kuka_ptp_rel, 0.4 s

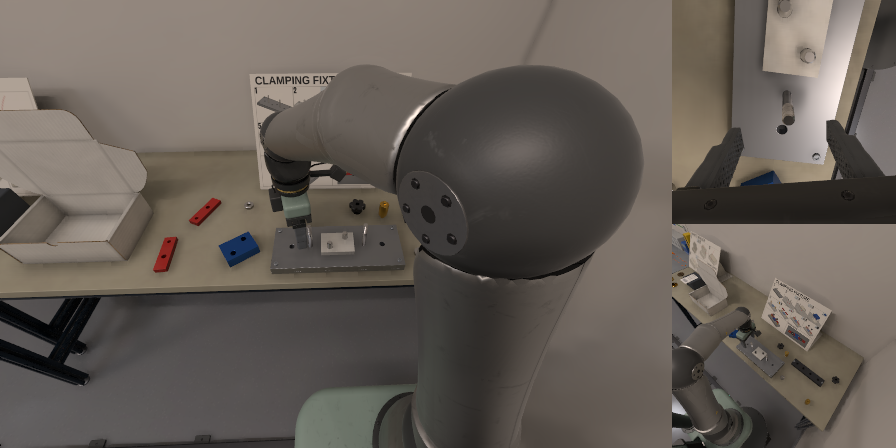R joints -43 10 -14 111 3 60 105, 411 214 84, 0 0 -100, -98 -22 0, 74. Torso joints 418. Camera 11 147 547, 66 -2 -75, -4 -100 0

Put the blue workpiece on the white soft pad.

PTP_REL {A1 -3.96, A2 6.89, A3 4.91, A4 -9.98, A5 -0.32, A6 2.95, A7 -2.14}
GRIP(80.0)
